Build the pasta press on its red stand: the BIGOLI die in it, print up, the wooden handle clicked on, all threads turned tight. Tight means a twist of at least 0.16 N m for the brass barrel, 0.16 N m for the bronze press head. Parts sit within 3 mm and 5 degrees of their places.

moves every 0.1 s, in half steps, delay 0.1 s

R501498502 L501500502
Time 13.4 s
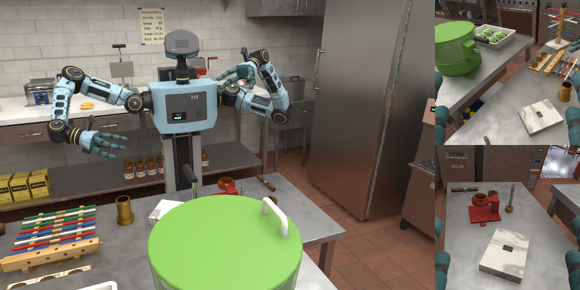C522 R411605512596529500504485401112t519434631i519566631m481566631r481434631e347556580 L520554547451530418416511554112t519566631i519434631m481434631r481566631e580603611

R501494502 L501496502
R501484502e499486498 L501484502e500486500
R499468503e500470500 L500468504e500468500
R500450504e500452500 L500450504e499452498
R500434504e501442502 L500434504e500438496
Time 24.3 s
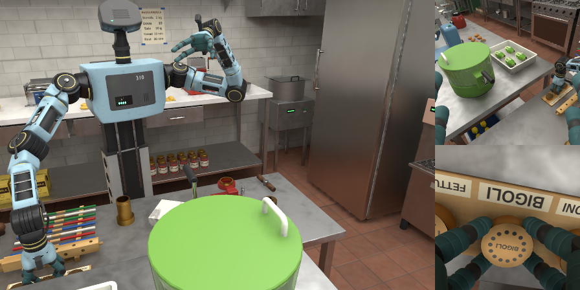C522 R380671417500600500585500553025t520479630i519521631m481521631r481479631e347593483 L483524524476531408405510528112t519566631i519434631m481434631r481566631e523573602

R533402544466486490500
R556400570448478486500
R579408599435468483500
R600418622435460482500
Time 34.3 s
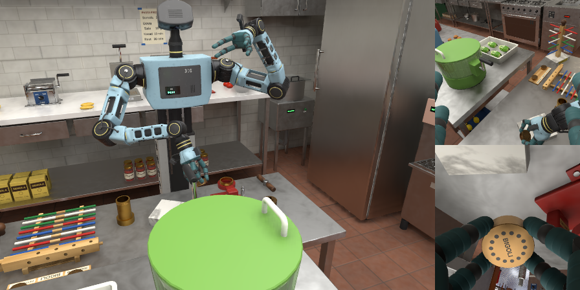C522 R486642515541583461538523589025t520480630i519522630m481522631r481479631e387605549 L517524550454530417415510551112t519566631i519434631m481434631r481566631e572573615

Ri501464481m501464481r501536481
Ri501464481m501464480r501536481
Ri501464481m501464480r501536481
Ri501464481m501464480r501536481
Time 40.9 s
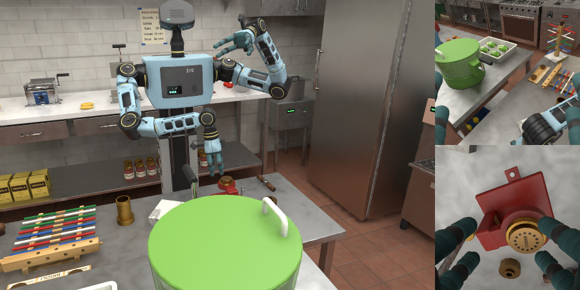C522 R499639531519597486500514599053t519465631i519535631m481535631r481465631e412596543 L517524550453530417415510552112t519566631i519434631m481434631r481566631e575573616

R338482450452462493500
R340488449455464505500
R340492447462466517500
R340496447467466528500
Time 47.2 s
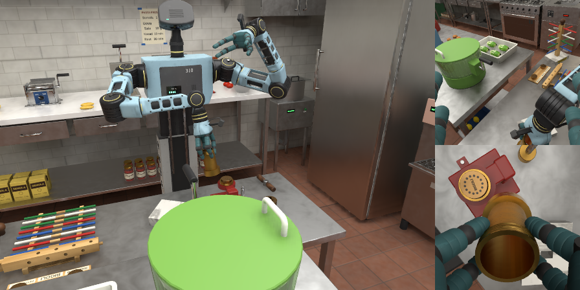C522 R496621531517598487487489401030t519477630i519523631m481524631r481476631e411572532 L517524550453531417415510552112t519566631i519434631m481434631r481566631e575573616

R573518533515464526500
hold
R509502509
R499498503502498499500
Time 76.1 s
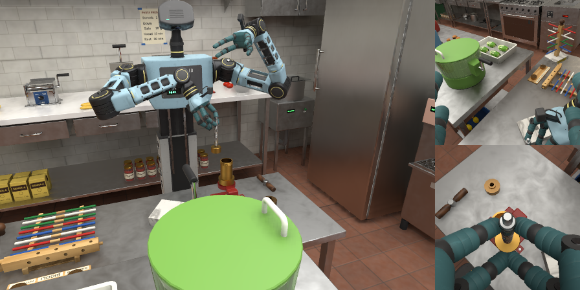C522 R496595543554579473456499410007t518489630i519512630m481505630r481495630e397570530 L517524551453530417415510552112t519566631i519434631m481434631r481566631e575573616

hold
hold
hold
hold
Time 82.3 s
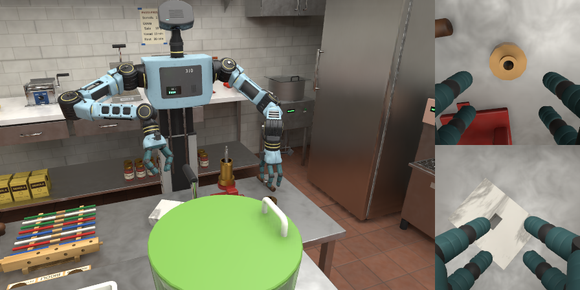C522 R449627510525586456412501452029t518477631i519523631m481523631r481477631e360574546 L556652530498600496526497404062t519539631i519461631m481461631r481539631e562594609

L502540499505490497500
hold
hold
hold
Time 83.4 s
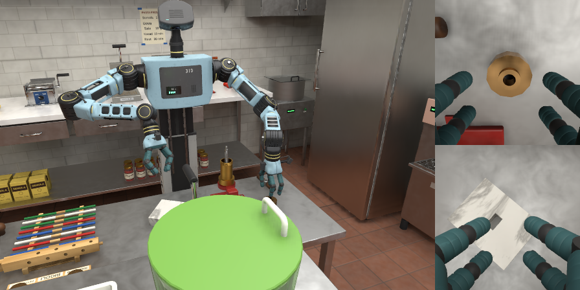C522 R449627510525586456412501452029t518477631i519523631m481523631r481477631e360574546 L556660529500600500533500405062t519539631i519461631m481461631r481539631e558596605

hold
L498520501
L499542498
L497560499
L500564500
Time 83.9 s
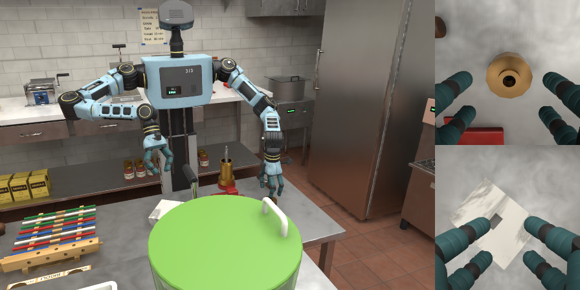C522 R449627510525586456412501452029t518477631i519523631m481523631r481477631e360574546 L556662529500600500533500405062t519539631i519461631m481461631r481539631e557596605

L499562503
L499556503
L499538503
hold
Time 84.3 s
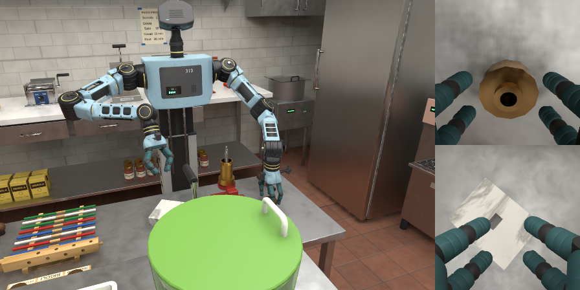C522 R449627510525586456412501452029t518477631i519523631m481523631r481477631e360574546 L556672529500600501532501405062t519539631i519461631m481461631r481539631e554598603

L501508502
hold
hold
hold
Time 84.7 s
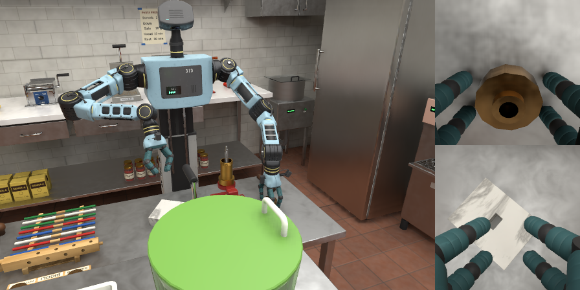C522 R449627510525586456412501452029t518477631i519523631m481523631r481477631e360574546 L556675529500600500533500405062t519539631i519461631m481461631r481539631e553599603

Lt500495500i500505500m500505500r500495500
hold
L499498503t500495500
Lt500495500i500505500m500505500r500495500
Lt500495500i500505500m500505500r500495500
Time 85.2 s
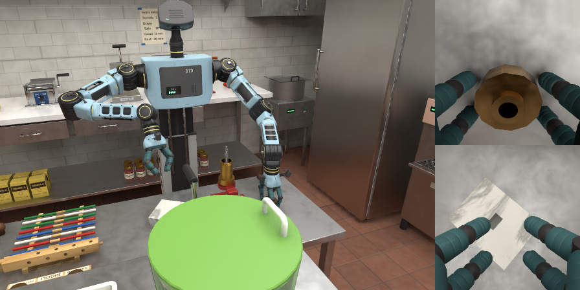C522 R449627510525586456412501452029t518477631i519523631m481523631r481477631e360574546 L556675529500600500533500405054t519535631i519465631m481465631r481535631e553599603

Lt500495500i500505500m500505500r500495500
Lt500500499i500505500m500505500r500499500
Lt500499500i500502500m500502500r500498500
Lt500489498i500516496m500516496r500483496
Lt500478494i500530490m500530490r500468489
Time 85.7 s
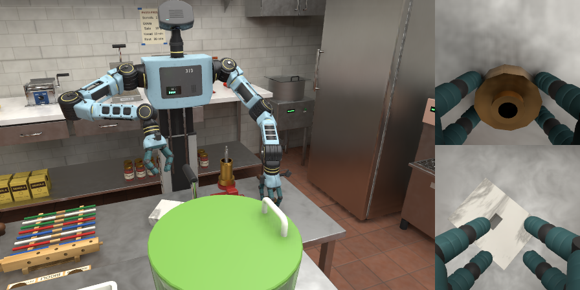C522 R449627510525586456412501452029t518477631i519523631m481523631r481477631e360574546 L556675529500600500533500405047t519532631i519469631m481469631r481533632e553599603

L499492503t500473490i500539483m500539483r500460482
L498464501t500475491r500461483
L496430502r500463484e517490512
L492388502497498499500
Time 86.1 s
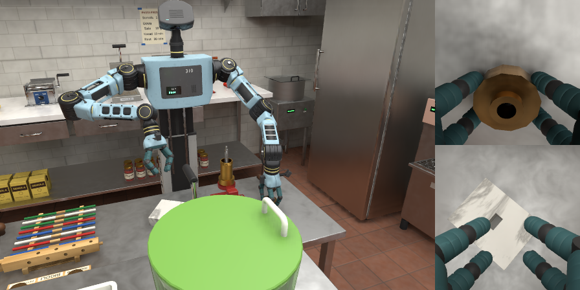C522 R449627510525586456412501452029t518477631i519523631m481523631r481477631e360574546 L556674529500600500532500405041t519528630i519470631m481471631r481529630e553599603

L486356503492496497500
L478336505489494496500
L470326506487492496500
L462326506484490495500
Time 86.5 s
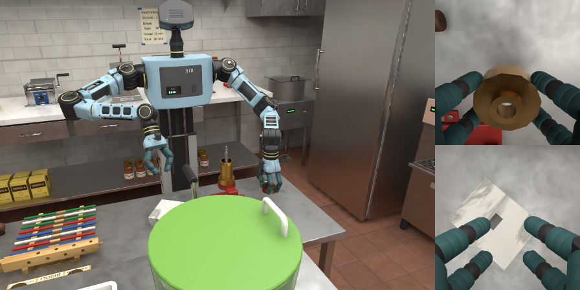C522 R449627510525586456412501452029t518477631i519523631m481523631r481477631e360574546 L554655529501600497534497406041t520528630i519470631m481471631r481529630e559596607

L456328507482488496500
L447330507479486497500
L438334507478482500500e517458485
L423340508479476502500e521438476
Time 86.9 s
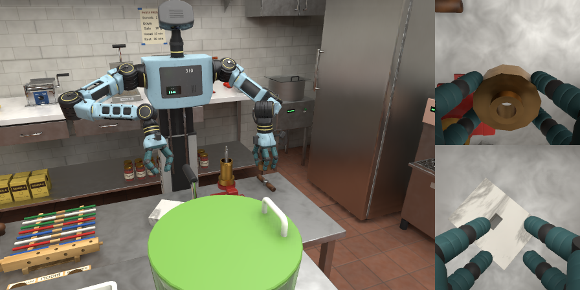C522 R449627510525586456412501452029t518477631i519523631m481523631r481477631e360574546 L548629529504599488539487409041t520528630i519470631m481471631r481529630e564590609

L407352507480472506500e520420465
L383378508490466512500e509408448
L364408506502460517500e489408429
L349456507520456517500e464414413
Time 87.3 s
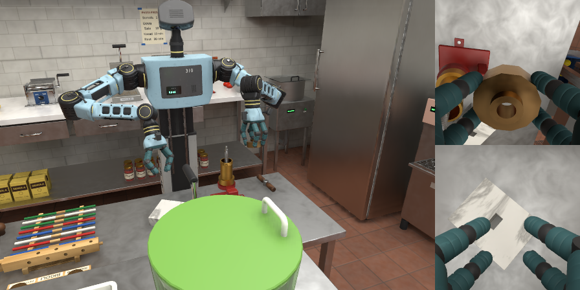C522 R449627510525586456412500452029t518477631i519523631m481523631r481477631e360574546 L535606529505597477551478417041t520528630i519470631m481471631r481529630e567580604

L348498506533458517500e446422406
L368530505537464510500e439436415
L396542503532474506500
L435534504521484503500
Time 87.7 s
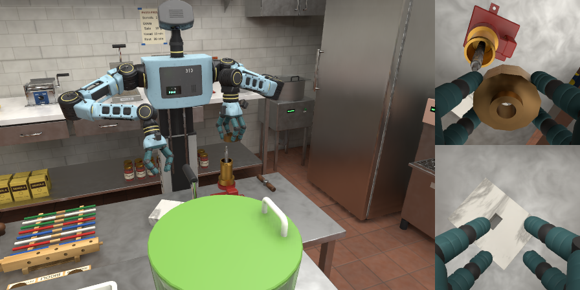C522 R449627510525586456412500452029t518477631i519523631m481523631r481477631e360574546 L513603530501600490569493428041t520528630i519470631m481471631r481529630e561568591

hold
L487506505505496502500
hold
Lt499477493i501539483m501538483r501464485
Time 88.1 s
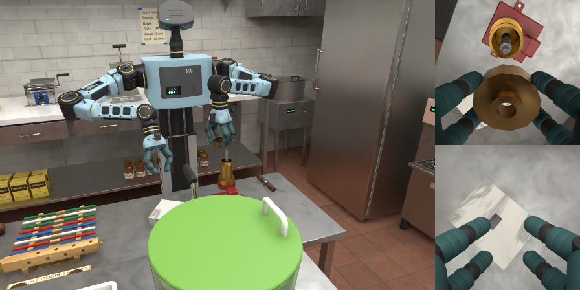C522 R449627510525586456412501452029t518477631i519523631m481523631r481477631e360574546 L505608530500600500574500433041t520528630i519470631m481471631r481529630e555567586

hold
L503496505
L514496520
L530498536
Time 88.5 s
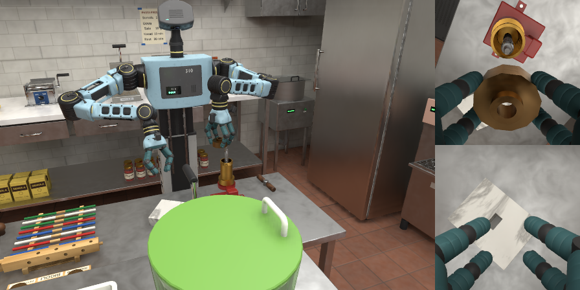C522 R449627510525586456412501452029t518477631i519523631m481523631r481477631e360574546 L505608530500600501574501433041t520528630i519471631m481471631r481529630e555567586

L538508544i501539483m501538483r501464485
L537518542i501539483m501538483r501464485
L526526529i501539483m501538483r501464485
L514532518i501539483m501538483r501464485
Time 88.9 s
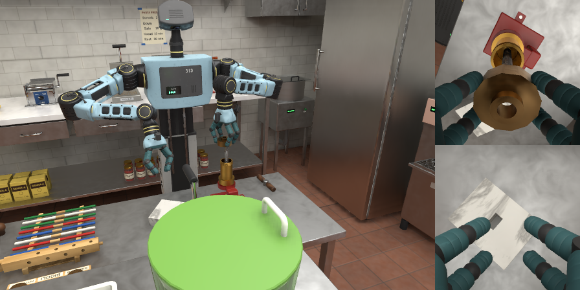C522 R449627510525586456412501452029t518477631i519523631m481523631r481477631e360574546 L510609536500600500574500433041t520528630i519471631m481471631r481529630e560568591

L505534509i501539483m501538483r501464485
L500536504i501538483m501538483r502464485
L500536504i502539483m502538483r502464485
L500534504i502539483m502538483r502464485
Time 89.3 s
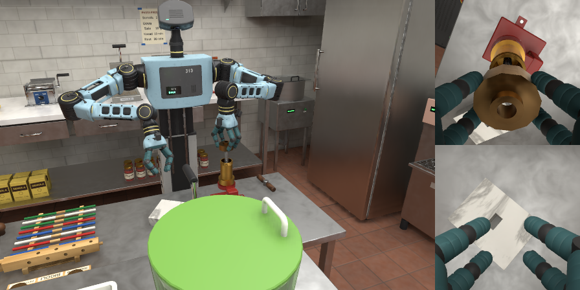C522 R449627510525586456412501452029t518477631i519523631m481523631r481477631e360574546 L511615537500600500574501433041t520528630i519471631m481471631r481529630e562570593

L502524504i502539483m502538483r502464485
Li502539483m502538483r502464485
L501504502i502539483m502538483r502464485
Li502539483m502538483r502464485
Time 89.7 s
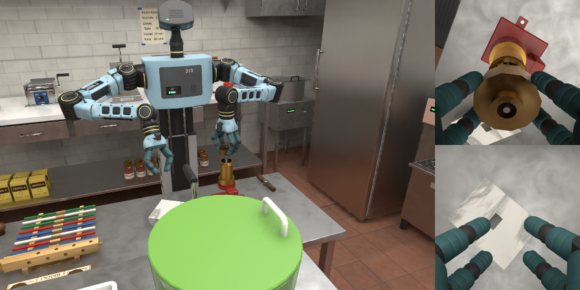C522 R449627510525586456412501452029t518477631i519523631m481523631r481477631e360574546 L511619537500600501574501433041t520528630i519471631m481471631r481529630e562572594

L499498503t498477493i502539483m502538483r502464485
Li502539483m502538483r502464485
L499500503i502539483m502538483r502464485
L499522503i502538483m502538483r502464485
L501546502i502538483m502538483r502464485
L501558502i502538483m502538483r502464485
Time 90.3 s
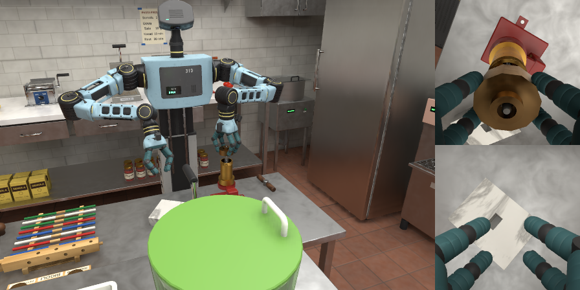C522 R449627510525586456412501452029t518477631i519523631m481523631r481477631e360574546 L511620537500600500574501433041t519528630i519471631m481471631r481529631e562572594

L501552502500508500500i502538483m502538483r502464485
L501534502500548500500i502538483m502538483r502464485
L499518503498594501500i502538483m502538483r502464485
L499506503498630501500i502538483m502538483r502464485
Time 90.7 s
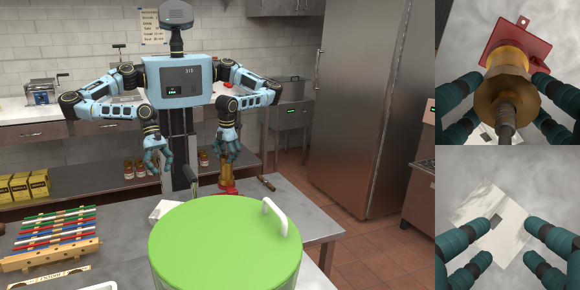C522 R449627510525586456412501452029t518477631i519523631m481523631r481477631e360574546 L511628537500600501571501429041t519528630i519471631m481471631r481529630e561575595

L501500502498650501500i502539483m502538483r502464485
L501500502499656498500i502538483m502538483r502464485
L501500502499660498500i502538483m502538483r502464485
L501500502500660500500i502538483m502538483r502464485
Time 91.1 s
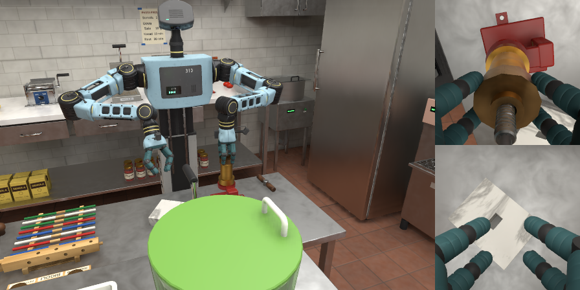C522 R449627510525586456412501452029t518477631i519523631m481523631r481477631e360574546 L511629537500600501506501400041t519528630i519471631m481471631r481529631e562574594

L501500502500662500500i502538483m502538483r502464485
L501500502498660501500i502538483m502538483r502464485
L501500502498660501500i502538483m502538483r502464485
L501500502500660500500i502538483m502538483r502464485
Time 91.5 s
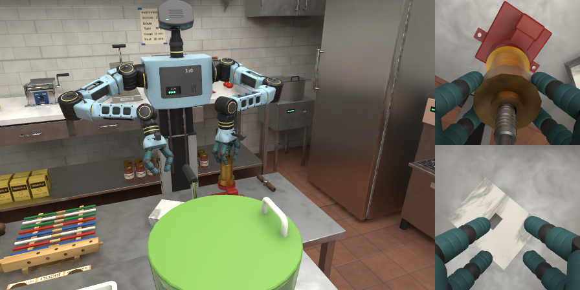C522 R449627510525586456412501452029t518477631i519523631m481523631r481477631e360574546 L511629537500600501429501429041t519528630i519471631m481471631r481529631e562572594

L501500502500662500500i502538483m502538483r502464485
L501500502500662500500i502538483m502538483r502464485
L501500502501662502500i502538483m502538483r502464485
L501500502501660502500i502538483m502538483r502464485
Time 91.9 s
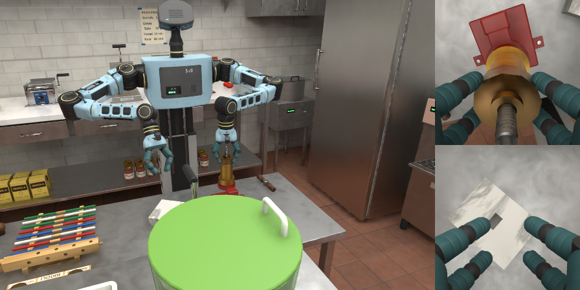C522 R449627510525586456412501452029t518477631i519523631m481523631r481477631e360574546 L511629537501600500400501507041t519528630i519471631m481471631r481529631e562570594

L501500502500660500500i502538483m502538483r502464485
L501500502500660500500i502538483m502538483r502463485
L501500502500660500500i502538483m502538483r502463485
L501500502500660500500i502538483m502538483r502463485
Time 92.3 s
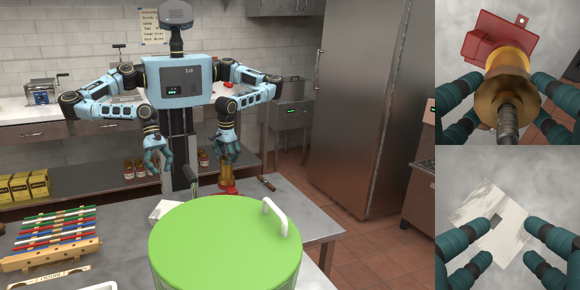C522 R449627510525586456412501452029t518477631i519523631m481523631r481477631e360574546 L511629537501600500439501579041t519528630i519471631m481471631r481529631e562568593

L501500502500654500500i502538483m502538483r502463485
L501500502500614500500i502538483m502538483r502463485
L501500502500568500500i502538483m502538483r502463485
Li502538483m502538483r502463485
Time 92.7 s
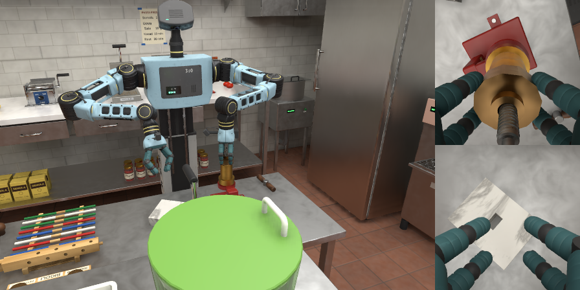C522 R449627510525586456412501452029t518477631i519523631m481523631r481477631e360574546 L511629537500600500515500599041t519528630i519471631m481471631r481529631e563567593

Li502538483m502538483r502463485
Li502538483m502538483r502463485
Li502538483m502538483r502463485
L501502502t499482495i502530489m502530489r502471490
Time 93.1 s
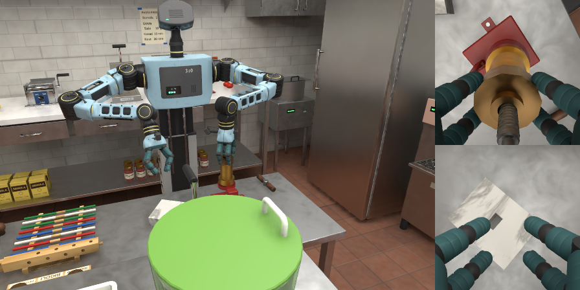C522 R449627510525586456412501452029t518477631i519523631m481523631r481477631e360574546 L511629537500600499527500596043t519529630i519470631m481470631r481530631e563567593

L501500502t500494499i501511498m501511498r501490498
Lt500501500i500499500m500499500r500501500
L499498503t500503500i500497500m500497500r500503500
L497498504500492500500t500505500i500495500m500495500r500504500
L497498504500452500500t499509500i500491500m500491500r500508500e499496498
L499498503500406500500i500491500m500491500r500509500
L499498503500368500500i500495500m500495500r500505500
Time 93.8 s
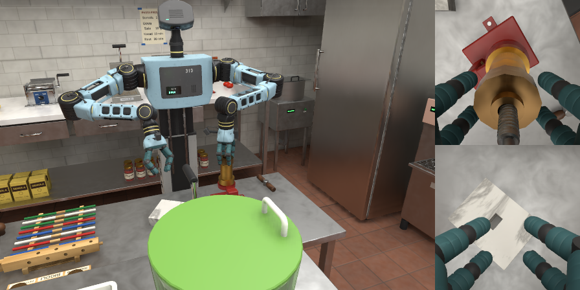C522 R449627510525586456412501452029t518477631i519523631m481523631r481477631e360574546 L511629537500600500516500599056t519536630i519464631m481464631r481536631e563566593

L499498503500348500500t500501501i500499500
L499498503500342500500
L501498502500338500500
L501500502500338500500
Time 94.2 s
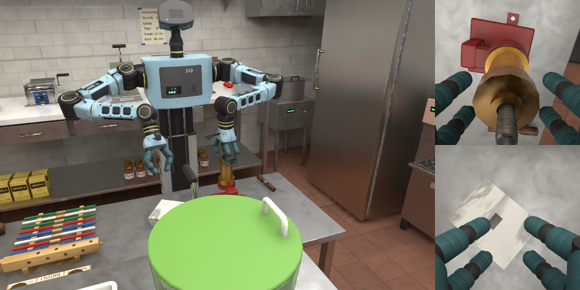C522 R449627510525586456412501452029t518477631i519523631m481523631r481477631e360574546 L510629537500600500442500582062t518539631i519461631m481461631r481539631e562567593

L501500502500338500500
L499500503498338501500
L499500503498338501500
L499500503500338500500
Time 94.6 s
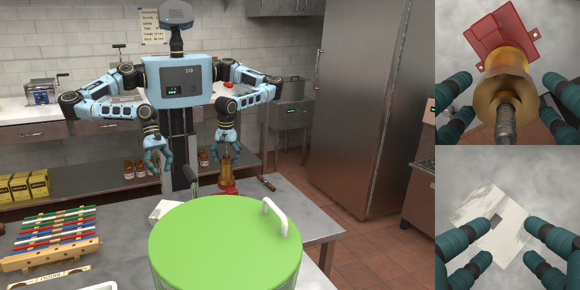C522 R449627510525586456412501452029t518477631i519523631m481523631r481477631e360574546 L510629537500600500400500510062t519539631i519461631m481461631r481539631e562569593

L501498502500338500500
L501500502500338500500
L501498502500338500500
L501500502500336500500e498508501
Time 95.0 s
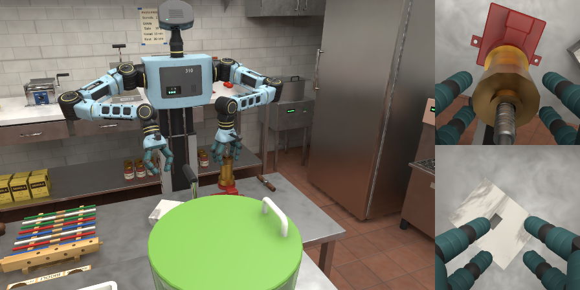C522 R449627510525586456412501452029t518477631i519523631m481523631r481477631e360574546 L510629537500600500428500431062t519539631i519461631m481461631r481539631e562572594

L499500503500336500500
L499500503500338500500
L499498503502338499500
L499498503502338499500
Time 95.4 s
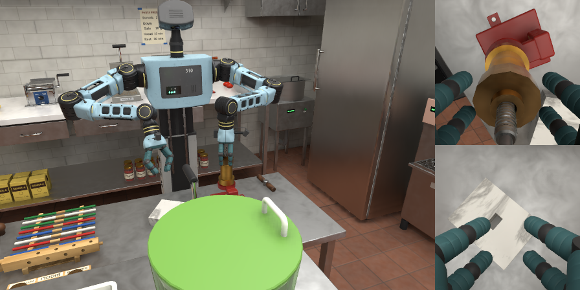C522 R449627510525586456412501452029t518477631i519523631m481523631r481477631e360574546 L510629537500600500505500400062t519539631i519461631m481461631r481539631e562573594

L501498502500346500500
L502500504500386500500
L501500502500432500500
hold
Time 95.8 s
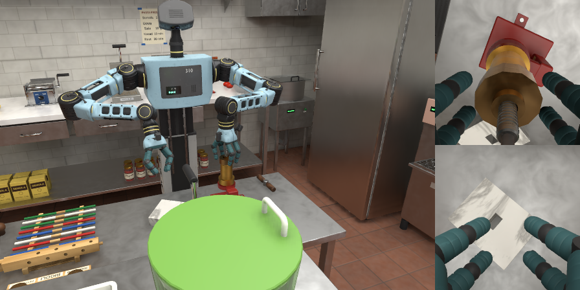C522 R449627510525586456412501452029t518477631i519523631m481523631r481477631e360574546 L511629537500600500572500431062t519539631i519461631m481461631r481539631e561575595

hold
L499498503
hold
hold
Lt500495500i500505500m500505500r500495500
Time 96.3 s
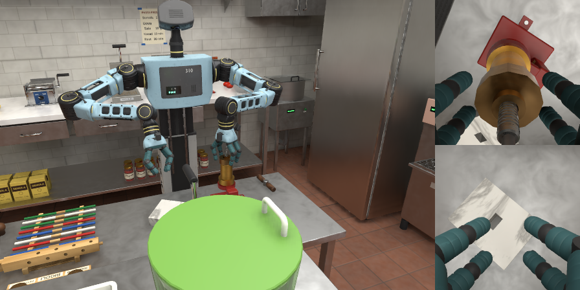C522 R449627510525586456412501452029t518477631i519523631m481523631r481477631e360574546 L510629537500600500577501437062t519539631i519461631m481461631r481539631e561576595

hold
Li500505500m500505500r500495500
Lt500495500i500505500m500505500r500495500
Lt500495500i500505500m500505500r500495500
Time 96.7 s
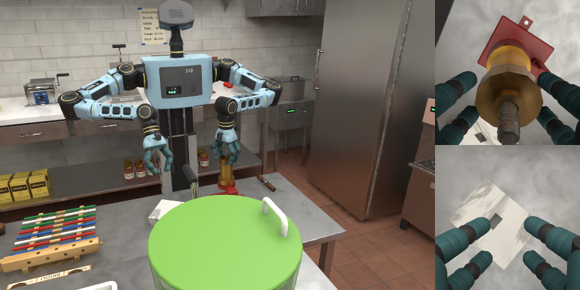C522 R449627510525586456412501452029t518477631i519523631m481523631r481477631e360574546 L510629537500600500577501436053t519534631i519465631m481465631r481535631e561576595

Lt500495500i500505500m500505500r500495500
Lt500500499i500505500m500505500r500495500
Li500500499m500505500r500501500
Lt500494499i500507499m500506499r500493499
Lt500483496i500522494m500520494r500478494
Lt500474492i500535487m500533487r500463486
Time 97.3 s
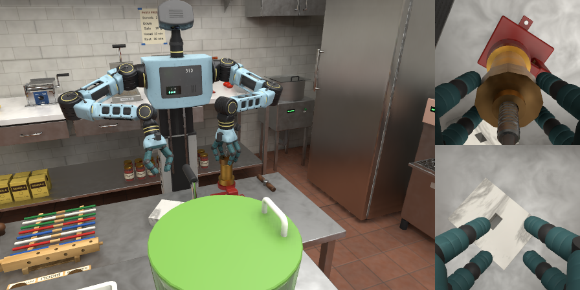C522 R449627510525586456412501452029t518477631i519523631m481523631r481477631e360574546 L510629537500600500577501436048t519533631i519469631m481471631r481532631e561576595

Lt500472491i500538484m500537484r500461484
L499498503500508500500t500474491
L499498503500546500500m500537484
L499498503500592500500t499475492
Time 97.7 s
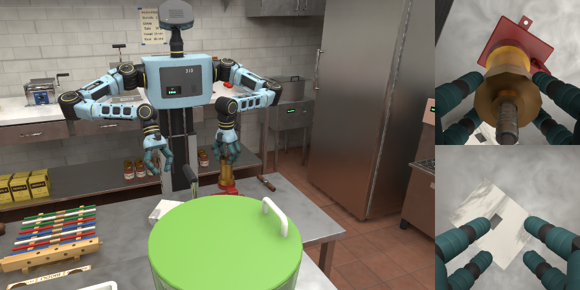C522 R449627510525586456412501452029t518477631i519523631m481523631r481477631e360574546 L511629537500600501577501436042t519529630i519471631m481472631r481529631e561576595

L499498503498630501500i500538484
L499500503498650501500
L499500503498658501500
L499500503499660498500
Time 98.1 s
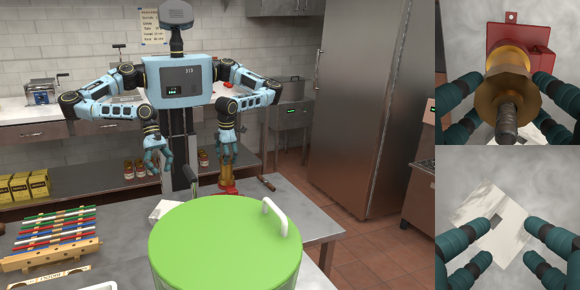C522 R449627510525586456412501452029t518477631i519523631m481523631r481477631e360574546 L511629537499600501531501405042t520529630i519471631m481472631r481528631e561574594

L499498503499660498500
L499498503500660500500
L499498503498660501500
L499500503498662501500
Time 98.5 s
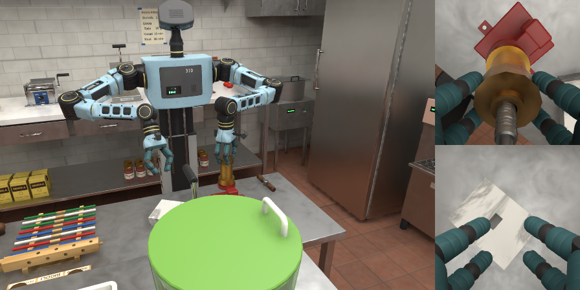C522 R449627510525586456412501452029t518477631i519523631m481523631r481477631e360574546 L511629537500600501450501414042t519529630i519471631m481472631r481528631e562572594

L498500501498662501500
L498498501500662500500
L498498501500660500500
L498498501500660500500
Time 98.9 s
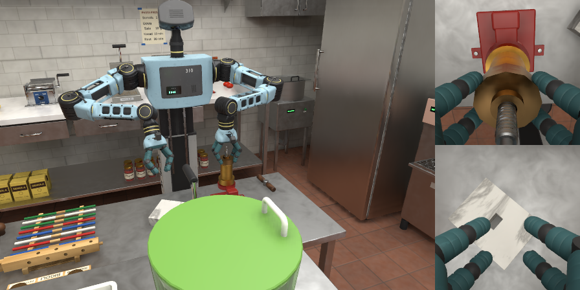C522 R449627510525586456412500452029t518477631i519523631m481523631r481477631e360574546 L511630537500600500402500481042t519529630i519471631m481472631r481528631e562570594

L498498501500660500500
L498500501500660500500
L496500502500660500500
L496498502501662502500
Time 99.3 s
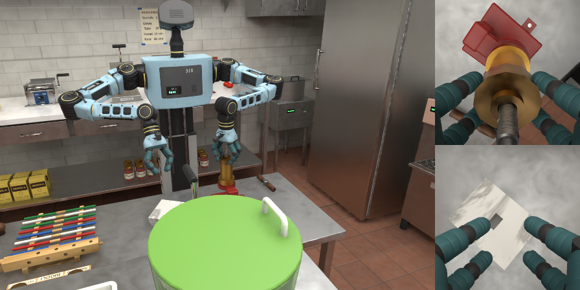C522 R449627510525586456412500452029t518477631i519523631m481523631r481477631e360574546 L511630537501600500421501561042t519529630i519471631m481472631r481528631e562568593

L496498502501662502500
L496498502500654500500
L496498502500614500500
hold
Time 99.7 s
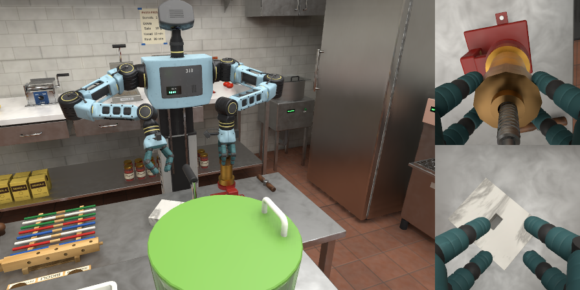C522 R449627510525586456412500452029t518477631i519523631m481523631r481477631e360574546 L511630537500600500493500600042t519529630i519471631m481472631r481528631e563567593

hold
hold
hold
Li501538483m501537483r501464484
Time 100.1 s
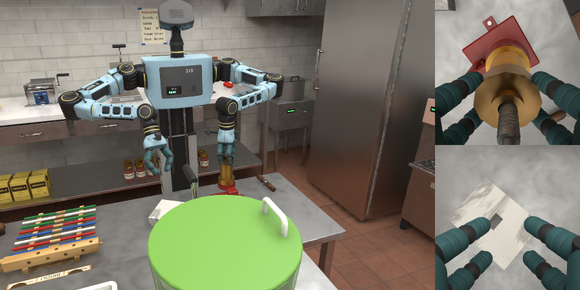C522 R449627510525586456412500452029t518477631i519523631m481523631r481477631e360574546 L511630537500600500522501597042t519529630i519471631m481472631r481528631e563566593

Lt499481495i501530489m501529489r501471489
Lt500494499i500511498m500510498r500490498
Lt500501500i500499500m500499500r500501500
Lt500503500i500497500m500497500r500503500
L497498504500500500500t500504500i500495500m500495500r500504500
Lt499509500i500491500m500490500r500509500
Li500493500m500490500r500509500
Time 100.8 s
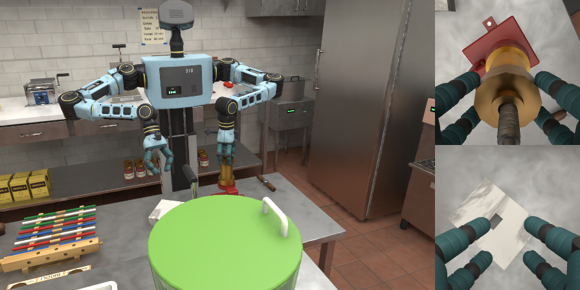C522 R449627510525586456412500452029t518477631i519523631m481523631r481477631e360574546 L511630537500600500523500597049t520532630i519467631m481468631r481532631e563566593

L499500503t499505501m500494500
Li500499500m500498500r500502500
hold
hold
